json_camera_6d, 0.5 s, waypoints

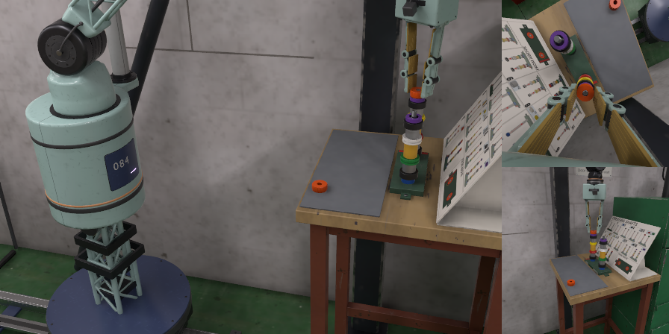R 411 -202 1474, 5 87 49, -61 -36 70, 37. Base. Camera 1653, -5 -87 -49
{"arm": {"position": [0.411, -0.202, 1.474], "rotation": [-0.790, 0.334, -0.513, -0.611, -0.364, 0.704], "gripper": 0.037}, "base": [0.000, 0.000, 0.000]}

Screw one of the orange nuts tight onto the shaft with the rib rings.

{"arm": {"position": [0.411, -0.202, 1.473], "rotation": [-0.999, 0.051, 0.014, -0.013, -0.494, 0.869], "gripper": 0.029}, "base": [0.000, 0.000, 0.000]}
